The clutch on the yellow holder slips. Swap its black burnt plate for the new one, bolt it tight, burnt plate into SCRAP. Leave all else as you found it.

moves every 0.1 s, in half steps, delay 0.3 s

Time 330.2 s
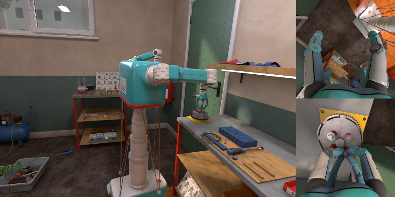C514 R618597561500600500542500591012t500487623i513500623m500513623r488500623e599525494 L526538646501600500537499407126t500573623i573500623m500427623r427500623e465508679

R499500498500610500500t500505498i492500496m500493496r509500496
R499500498500610500500i491500496m500491496
R499502498500610500500t500507497i490500495m500490495r511500494
R499502498500610500500t500508496i488500493m500489494r512500493
R499500498500610500500i487500492m500488493r514500492
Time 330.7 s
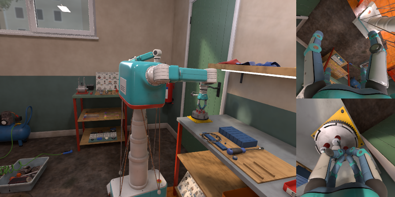C514 R618597561500600500598500520008t500490622i511500622m500511622r489500622e599524494 L525538646501600500537499407126t500573623i573500623m500427623r427500623e465508679

R499500498500610500500t500509495i486500492m500486493r515500492
R499500498500610500500t500510494i485500491m500485491r516500490
R499500498500610500500t500511494i484500490m500484491r517500490e499492504
R499502498500610500500t500512493i483500489m500483489r518500488
R499502498500610500500t500513492i482500488m500482488r520500487
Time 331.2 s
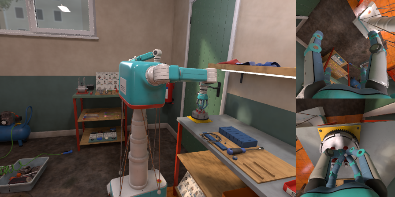C514 R618597561500600500567500426007t500490622i510500622m500511622r489500622e599524495 L525538646501600500537499407126t500573623i573500623m500427623r427500623e465508679

R499500498500610500500i480500487m500481488r521500487
R499500498500610500500t500514491i479500486m500479486r522500485
R499500498500608500500
R499500498500608500500t500516490i478500484m500477484r524500483
R499500498500610500500i477500483m500476483r525500482
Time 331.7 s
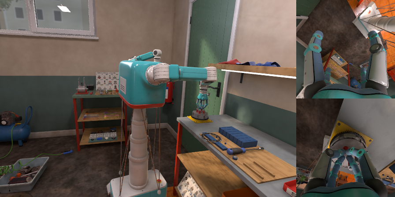C514 R618597561500600500470500405007t500490621i510500622m500511622r490500622e599522495 L526538646501600500537499407126t500573623i573500623m500427623r427500623e465507679

R498500499500610500500t500517489i476500482m500475482
R498500499500608500500t500517488i475500481m500474481r526500480
R498500499498610501500t500518488i474500480m500473480r526500480
R498500499498610499500t500519487i474500479m500472479r527500479e498490507
R499500498499608498500i473500479m500471478r528500478
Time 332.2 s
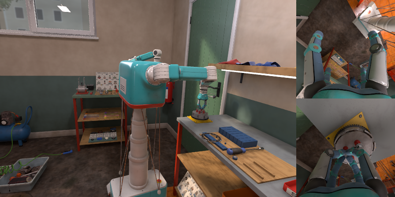C514 R618597561499600500403499477007t500491621i509500622m500511622r491500622e599521495 L526538646501600500537499407126t500573623i573500623m500427623r427500623e465507679

R499500498500608500500t500520485i472500477m500470476r529500476
R499500498500610500500t500521485i472500476m500470475r530500475
R499500498498608499500
R499500498498608499500
R499500498500602500500
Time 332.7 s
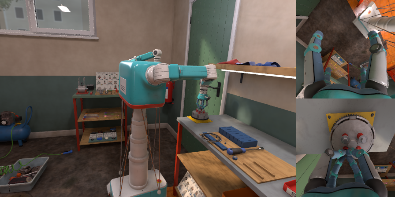C514 R618597561499600500439499579006t500491621i509500621m500511622r491500622e599519496 L526538646501600500537499407126t500573623i573500623m500427623r427500623e465508679

R499500498500562500500
R499500498498522501500
hold
hold
R499496498t500511494i484500490m500483490r517500490
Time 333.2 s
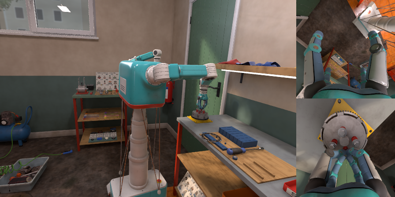C514 R618597561500600500494500600006t500491621i509500621m500511622r491500622e599518497 L525538646501600500537499407126t500573623i573500623m500427623r427500623e465508679

R499494498t500499500i499500500m500499500r501500500
R499492498t500498500i502500500m500502500r498500500
R499492498500492500500
R498494499500454500500
R498496501500412500500
R498498501500394500500m500499500
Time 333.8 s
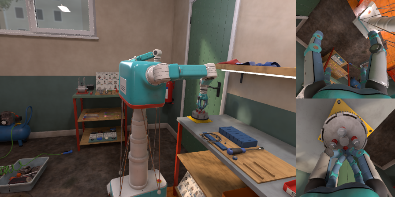C514 R618596561499600500491500600010t500489622i511500622m500513622r489500622e599517497 L526538646501600500537499407126t500573623i573500623m500427623r427500623e465508679

R498498501502392499500
R499498498502392499500i499500500
R499498498500392500500
R498498501500392500500
R498498501500392500500
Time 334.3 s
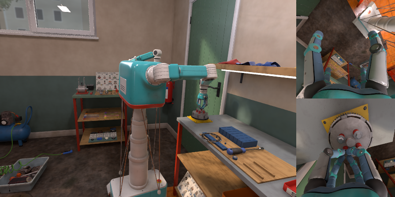C514 R618596561500600500420500560010t500489621i511500622m500512622r488500622e599519496 L526538646501600500537499407126t500573623i573500623m500427623r427500623e465508679

R498496499500392500500
R498496499500392500500
R500498500500390500500r501500500
R498498501500392500500
R498498499502392499500t500501500
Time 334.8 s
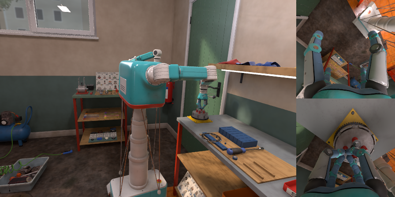C514 R618596561499600500408499462009t500489621i511500622m500512622r488500622e599521495 L526538646501600500537499407126t500573623i573500623m500427623r427500623e465508679

R498498499502392499500
R500498500500392500500
R498498501500392500500
R498498499500390500500
R499496498500390500500
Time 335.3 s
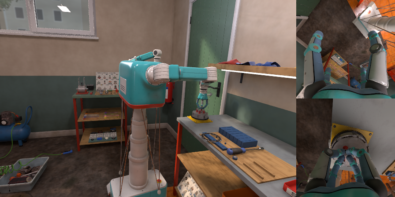C514 R619596561500600500496500400009t500489621i511500622m500512622r488500622e599522495 L526538645501600500537499407126t500573623i573500623m500427623r427500623e465508679

R499496498500392500500
R498498499500392500500t500501499
R498498499500392500500i499500499
R499498498500392500500
R499498498500392500500
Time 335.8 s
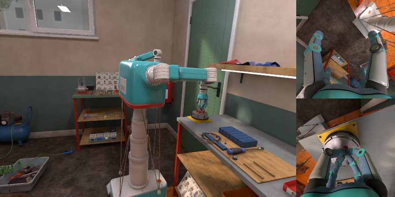C514 R618596561500600500584500445009t500490621i511500622m500512622r488500622e599523494 L526538646501600500537499407126t500573623i573500623m500427623r427500623e465508679

R500498500500392500500
R498498501500390500500
R498498499500390500500
R499498498500392500500
R500498500500400500500
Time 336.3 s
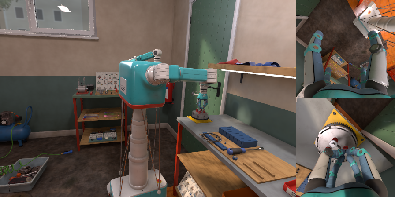C514 R618596561500600500594500535009t500490621i511500622m500512622r489500622e599525494 L526538646501600500537499407126t500573623i573500623m500427623r427500623e465508679

R500498500500436500500
hold
hold
Ri499500500
R498498499t500496502i503500501m500499501r501500501
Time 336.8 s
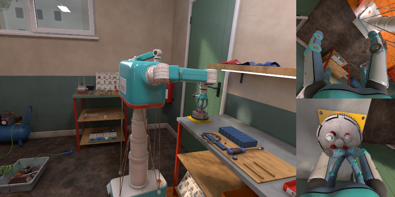C514 R618596561500600500540500592009t500490621i511500622m500512622r489500622e599525494 L526538646501600500537499407126t500573623i573500623m500427623r427500623e465508679

R498502499t500507496i486500492m500486492r515500491
R499506498500508500500t500519487i471500477m500471477r530500476
R498506499500546500500t500527477i462500462m500463462r538500460
R498506499498586501500t500521482i466500467m500468469r535500465e499498502
R497506497498604501500t500521483m500468469r534500467
R497506497500610500500t500521482i466500466m500468467r534500465
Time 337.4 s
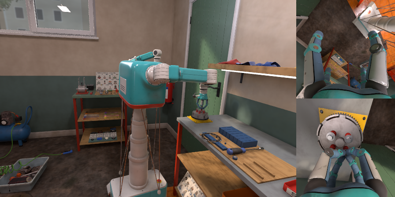C514 R619596562500600501547499588000t500494618i508500620m500507619r493500620e599525494 L525538646501600500537499407126t500573623i573500623m500427623r427500623e465507679

R497506497501610502500m500467467
R497506497501610502500
R498506499498610501500
R498506499498610501500
R498506499500610500500
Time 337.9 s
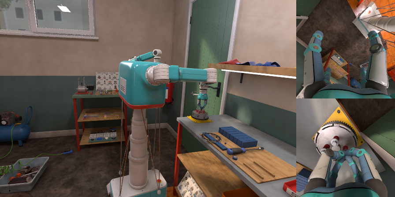C514 R619596561500600500600500510000t500494618i508500620m500507619r493500620e599524494 L525538645501600500537499407126t500573623i573500623m500427623r427500623e465508679

R498506499500610500500
R498506499500610500500
R498506499500610500500
R498506499500610500500e499494502
R498506499500610500500
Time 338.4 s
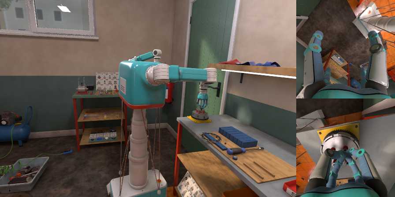C514 R618596561500600500559500419000t500494618i508500620m500507619r493500620e599523495 L525538645501600500537499407126t500573623i573500623m500427623r427500623e465508679

R499506498500612500500
R499506498500610500500
R499506498500610500500
R499506498500610500500
R499506498500610500500
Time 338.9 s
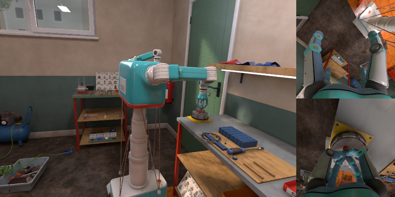C514 R618596561500600500460500408000t500494618i508500620m500507619r493500620e599522495 L525538645501600500537499407126t500573623i573500623m500427623r427500623e465507679

R499506498500610500500
R499506498498610501500
R499506498498610501500
R499506496498610501500
R499506496500610500500
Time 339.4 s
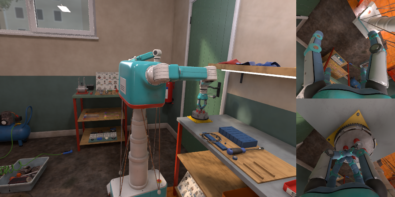C514 R618596562500600501401500487000t500494618i508500620m500507619r493500620e599521496 L525538645501600500537499407126t500573623i573500623m500427623r427500623e465507679

R499506496500610500500
R499506496498610501500e497490505
R499506496498612501500
R499506496498604501500
R499506496500564500500
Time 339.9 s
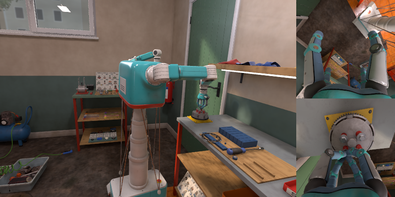C514 R618596562500600501438499578000t500494618i508500620m500507619r493500620e599518496 L525538646501600500537499407126t500573623i573500623m500427623r427500623e465507679

R497506497500524500500
hold
hold
R499502496m500468467
Rt500515489i472500477m500474478r528500477
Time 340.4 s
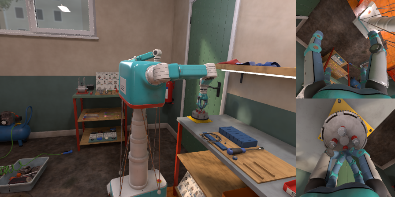C514 R618596562500600501494499600000t500494618i508500620m500507619r493500620e599517497 L525538646501600500537499407126t500573623i573500623m500427623r427500623e465507679

R497500497t500503499i490500494m500491495r510500494
R497498497498494501500t500492504i505500502m500506503r495500502
R499498498498458501500t500491505i507500503m500508504r492500503
R499500498500420500500i508500504m500508504r491500503
R498500499500404500500i507500503m500506502
R498496499500402500500t500499500i502500501m500502501r498500501
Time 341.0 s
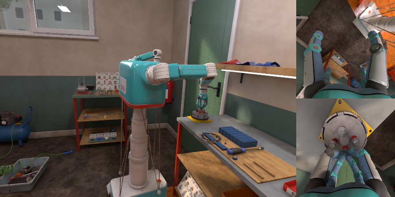C514 R618596561500600500480500598008t500489621i511500621m500510621r490500621e599517497 L526538646501600500537499407126t500573623i573500623m500427623r427500623e465507679

R498496501500400500500
R500498500500400500500i499500500r501500500
R498498501500402500500
R498496501500402500500
R498496499500402500500
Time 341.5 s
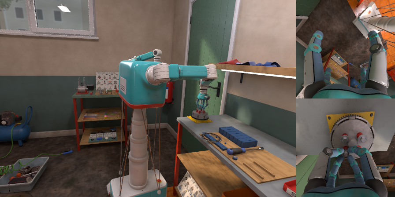C514 R619596561500600500409500542016t500485623i516500624m500515624r484500623e599519496 L526538646501600500537499407126t500573623i573500623m500427623r427500623e465507679

R499498498500400500500
R500498500500400500500
R498498501501400502500
R498498499501402502500
R498496499502402499500
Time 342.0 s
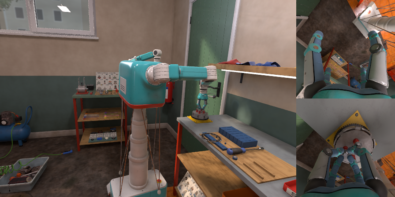C514 R619596561500600500413500451016t500485623i515500624m500515624r485500623e599521496 L526538645501600500537499407126t500573623i573500623m500427623r427500623e465507679

R500496500502400499500
R500498500500400500500
R498498499500402500500
R498496499500408500500
R499496498500442500500
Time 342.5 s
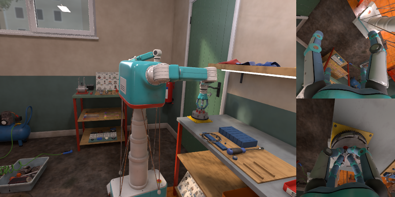C514 R618596561500600500488500401016t500485623i515500624m500515624r485500623e599522495 L526538646501600500537499407126t500573623i573500623m500427623r427500623e465507679

R498498501
hold
hold
R499502498t500504500i495500499m500496499r505500500
R499506498500506500500t500504498i492500496m500492496r507500497
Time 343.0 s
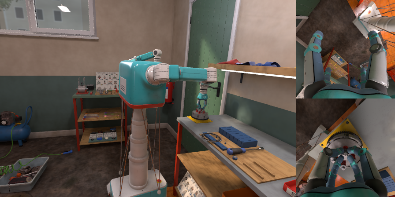C514 R618596561500600500532500405016t500485623i515500624m500515624r485500623e599523495 L526538646501600500537499407126t500573623i573500623m500427623r427500623e465507679

R498504501500542500500t500514492i478500487m500478487r522500487
R498500499500580500500t500504498i494500497m500495498r506500497
R498500499500596500500t500504499i493500497m500493497r508500497
R498502501500600500500t500504499i491500496m500492496r509500496
R498502501500600500500t500505497i490500495m500491495r510500494
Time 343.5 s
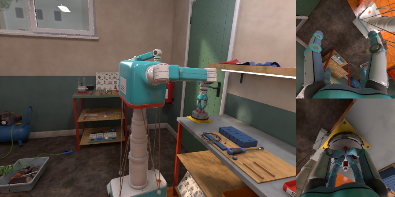C514 R618597561500600500502500400007t500490621i511500622m500510622r489500622e599523495 L525538645501600500537499407126t500573623i573500623m500427623r427500623e465507679

R499502498500602500500t500506496i489500494m500489494r512500493
R499502498500600500500t500507496i487500493m500488493r513500492e500488506
R499502498498600501500
R499502498498602499500t500509496i485500492m500486492r515500491
R499502498499600498500t500510495i484500491m500485491r517500490
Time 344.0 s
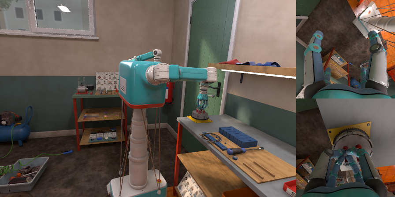C514 R618597561500600500420500439007t500490621i511500622m500510622r489500622e599522495 L525538645501600500537499407126t500573623i573500623m500427623r427500623e465507679

R499502498500600500500t500510494i483500490m500483490r518500489
R499502498500600500500t500511493i482500488m500482489r519500488
R499502498500600500500t500512493i481500488m500481488r520500487
R499502498500600500500i479500487m500480487r521500487
R499502498498602501500t500513492i478500486m500479486r522500485
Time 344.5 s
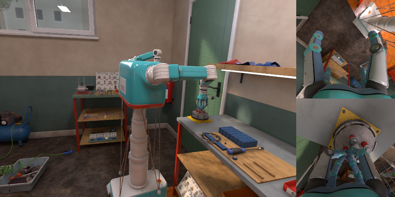C514 R618597561500600500404500529007t500490621i511500622m500510622r489500622e599520496 L525538646501600500537499407126t500573623i573500623m500427623r427500623e465507679

R499502498498602501500t500514491i477500484m500478484r523500484
R499502498499600498500t500515490i476500483m500477483r525500483
R499502498499594498500i475500482m500476482r526500482
R499502496500560500500t500516489i474500481m500475481r527500480
Rt500517488i473500480m500474480
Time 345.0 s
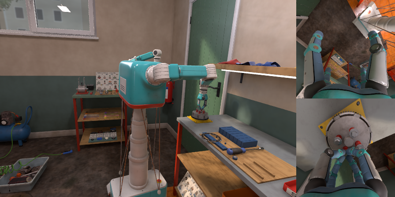C514 R618597562500600500467500595006t500490621i511500622m500510622r489500622e599518497 L525538646501600500537499407126t500573623i573500623m500427623r427500623e465507679

Rt500518488i472500479m500473479r529500478
Ri472500478m500472478r529500477
R499500496498502501500t500518487
Rt500513491i478500484m500478484r523500484
R499498498t500503498i492500495m500492495r509500495
Rt500496501i503500500m500503500r498500500
R499496496t500495502i504500501m500505501r496500501
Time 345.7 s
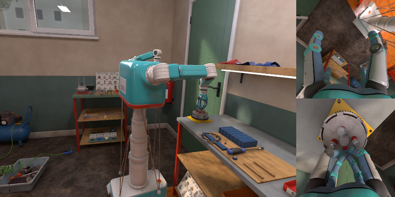C514 R618597562500600500492500600006t500490621i511500622m500510622r489500622e599518497 L526538646501600500537499407126t500573623i573500623m500427623r427500623e465507679

Rt500495502i505500501r495500501
hold
R498496501t500499501i501500501r499500501
hold
Rt500501500r501500500
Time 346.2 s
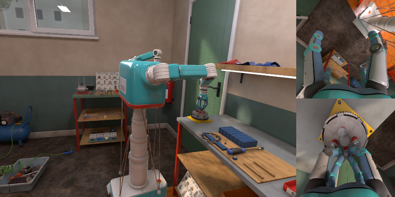C514 R618597561500600500493500600017t500485624i515500623m500515623r484500623e599518497 L526538646501600500537499407126t500573623i573500623m500427623r427500623e465507679

hold
R500492500500498500500
R499482498500494500500
R498476499500480500500
R495478497500460500500
R494484495500438500500
R496490493500418500500
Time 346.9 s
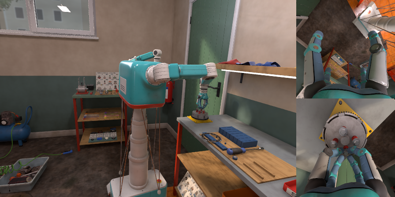C514 R618594561500600500486500599016t500485624i515500624m500515623r485500623e599516497 L526538646501600500537499407126t500573623i573500623m500427623r427500623e465507679

R496496493500406500500
R494498493500402500500
R494498493500402500500
R494498493500400500500
R496498493500400500500
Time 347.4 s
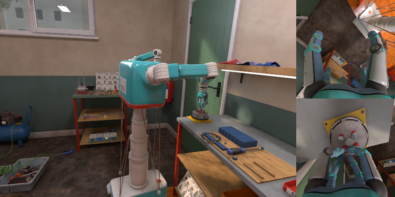C514 R617592560500600499421500561016t500485624i515500624m500515623r485500623e600516494 L526538646501600500537499407126t500573623i573500623m500427623r427500623e465507679

R496496493501400502500
R494496493501400502500
R494498493502402499500
R494498493502402499500
R494498493500400500500
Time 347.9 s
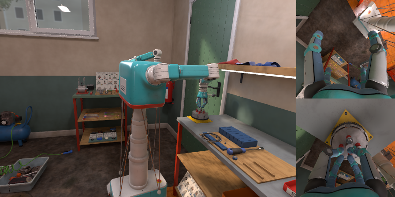C514 R616592558499600500404499470016t500485624i515500624m500515623r485500623e600517491 L526538646501600500537499407126t500573623i573500623m500427623r427500623e465507679

R494496493500400500500
R494496493500400500500
R496498493500402500500
R494498493500400500500
R494498493500400500500
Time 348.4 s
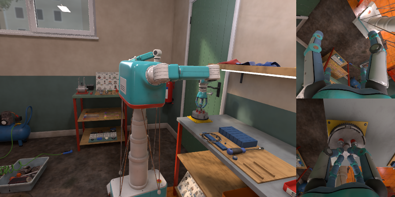C514 R615592556500600500468500405016t500485624i515500624m500515623r485500623e601519489 L526538646501600500537499407126t500573623i573500623m500427623r427500623e465507679

R496498493500402500500
R496496493500400500500
R494496493500400500500
R494498493500402500500
R494498493500400500500
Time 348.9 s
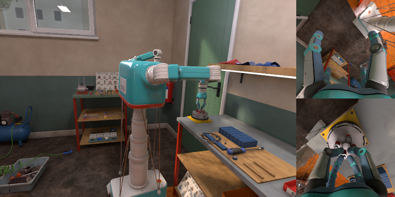C514 R614592555500600500559500419016t500485624i515500624m500515623r485500623e601519487 L526538646501600500537499407126t500573623i573500623m500427623r427500623e465507679

R494498493500400500500
R494498493500400500500
R494496493501400502500
R494496493501402502500e501492496
R496498493500402500500e501496496
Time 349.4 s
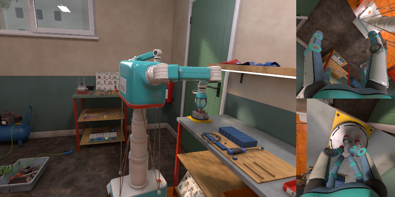C514 R612592553500600500599500511016t500485624i515500624m500515623r485500623e602520484 L526538646501600500537499407126t500573623i573500623m500427623r427500623e465507679

R496496493500400500500e501498496
R494500493500406500500e501504496
R494504495502418499500
R496510495500438500500
R497512497500458500500
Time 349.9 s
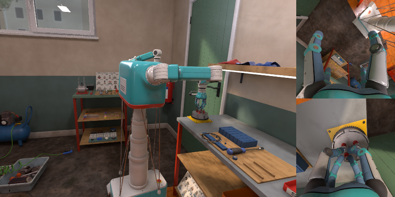C514 R611592551500600500559500581016t500485624i515500624m500515623r485500623e602520483 L526538646501600500537499407126t500573623i573500623m500427623r427500623e465507679

R498510499500478500500
hold
hold
hold
R499502498t500502499i497500499m500499500r502500499
